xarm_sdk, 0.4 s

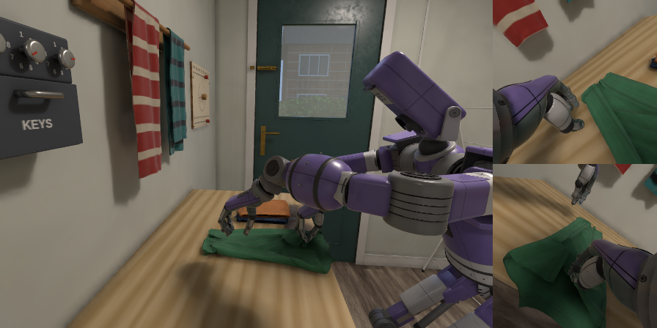R 451 4 37, 1 6 -100, 100 1 1, 0, tips 16 49 120, 23 54 124, 3 55 124, -13 52 121. L 671 103 108, 6 -9 -99, -98 21 -7, 28, tips 15 -25 125, 21 -68 125, 4 -68 125, -13 -69 122. Base. Camera 615 787 449, 5 -98 -21, -100 -6 2
right.set_servo_cartesian([450.8, 3.9, 36.8, 179.3, -3.3, 90.3])
right.set_gripper_position(0)
right.move_thumb(15.5, 48.7, 120.2)
right.move_index(22.6, 53.9, 124.2)
right.move_middle(3.2, 55.4, 123.8)
right.move_ring(-12.8, 51.7, 121.4)
left.set_servo_cartesian([671.2, 103.0, 107.6, -175.7, -4.1, -102.3])
left.set_gripper_position(250)
left.move_thumb(15.1, -25.2, 124.7)
left.move_index(21.1, -68.4, 125.4)
left.move_middle(3.9, -68.4, 125.4)
left.move_ring(-12.8, -69.0, 121.8)
base.move(0.0, 0.0, 0.0)

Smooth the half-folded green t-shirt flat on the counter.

right.set_servo_cartesian([449.2, -7.8, 58.1, 179.8, -2.9, 90.8])
right.move_thumb(18.6, 64.7, 111.9)
right.move_index(20.3, 42.2, 118.3)
right.move_middle(4.2, 49.5, 121.2)
right.move_ring(-12.8, 51.5, 121.4)
left.set_gripper_position(252)
left.move_thumb(15.2, -24.9, 124.7)
left.move_index(21.2, -68.6, 125.3)
